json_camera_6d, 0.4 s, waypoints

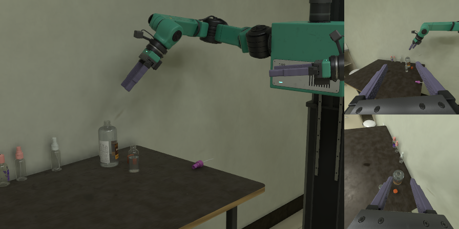R -149 -95 1531, -63 78 1, -31 -26 91, 50. L 279 -116 1244, -93 2 36, 35 -21 91, 80. Camera 523, -2 -97 -23
{"right": {"position": [-0.149, -0.095, 1.531], "rotation": [-0.712, -0.570, -0.410, -0.314, -0.264, 0.912], "gripper": 0.050}, "left": {"position": [0.279, -0.116, 1.244], "rotation": [-0.096, -0.978, -0.183, 0.348, -0.206, 0.915], "gripper": 0.080}}

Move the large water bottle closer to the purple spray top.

{"right": {"position": [-0.174, -0.038, 1.532], "rotation": [-0.774, -0.496, -0.395, -0.329, -0.218, 0.919], "gripper": 0.050}, "left": {"position": [0.279, -0.117, 1.244], "rotation": [-0.095, -0.978, -0.183, 0.348, -0.205, 0.915], "gripper": 0.080}}
